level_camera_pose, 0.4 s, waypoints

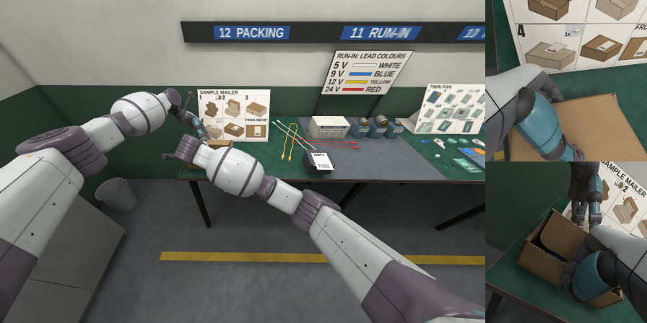R -193 572 543, 0 100 10, 2 -10 100, 0, tips 21 50 153, 26 66 155, 9 54 85. L -191 538 687, 56 63 -54, -2 -65 -76, 64, tips 21 0 153, 21 -116 155, 8 -54 93. Base. Head 0 46. Camera 646, 0 72 70, 100 0 0
R452643386500600510502490600000t500500500i500500500m500500500 L452634422556563446498435424064t500500500i500500500m500500500 B500500500 E500500

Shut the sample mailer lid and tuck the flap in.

R452644386500600509502491600000t501501499i500499500m500501500 L452635421556565448498438421063t500501500i500503500
